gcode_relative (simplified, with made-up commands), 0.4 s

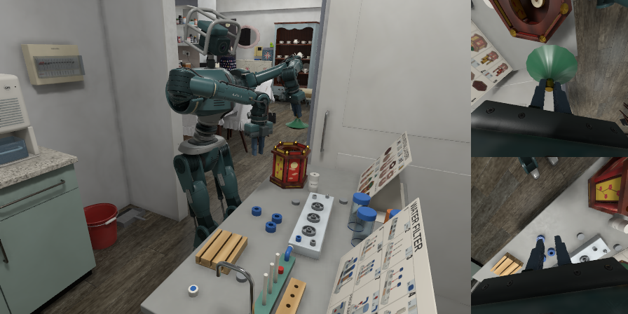R 430 -180 1043, 0 0 -100, 33 94 0, 22. L 424 193 1132, 14 34 -93, -92 38 0, 16. Base. Camera 982 -1076 1436, -55 75 -37, 80 60 1

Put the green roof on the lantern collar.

T2 G91 G1 X22.7 Y-75.5 Z11.8 A0.3 B0.0 C8.4 S0.0
